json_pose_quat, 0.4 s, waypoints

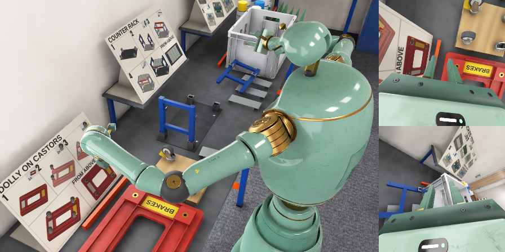R 528 -418 310, 90 -35 -25, 5 -49 87, 36. L 512 481 161, 14 -39 -91, -97 -23 -5, 27. Base. Camera -228 993 1074, 48 -60 -64, -77 -63 1
{"right": {"position": [0.528, -0.418, 0.310], "rotation": [0.416, 0.735, 0.287, 0.452], "gripper": 0.036}, "left": {"position": [0.512, 0.481, 0.161], "rotation": [0.112, 0.765, -0.608, 0.179], "gripper": 0.027}, "base": [0.000, 0.000, 0.000]}

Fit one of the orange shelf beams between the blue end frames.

{"right": {"position": [0.526, -0.436, 0.303], "rotation": [0.397, 0.748, 0.274, 0.455]}, "left": {"position": [0.524, 0.510, 0.098], "rotation": [0.107, 0.769, -0.617, 0.131]}}
